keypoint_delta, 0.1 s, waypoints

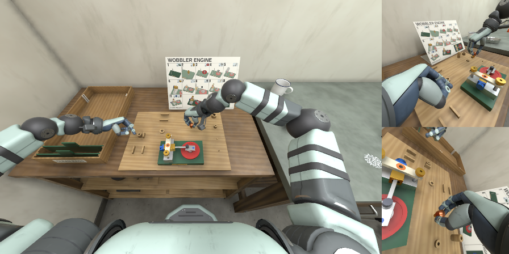R 3 473 375, 0 100 -2, -80 1 60, 12, tips 13 25 104, 20 51 105, 5 50 105, -8 35 50. L -247 453 311, 67 69 -25, -35 -1 -94, 0, tips 17 -37 68, 15 -40 104, 6 -37 62, -8 -34 56. Base. Head 0 53. Camera 595, 0 80 60, 100 0 0

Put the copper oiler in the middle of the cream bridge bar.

R419473424492501512507501490t501505499i500499500m500497499r500500500 L500500500500500500500500500t500500500i500500500m500500500r500500500 B500500500 E498500
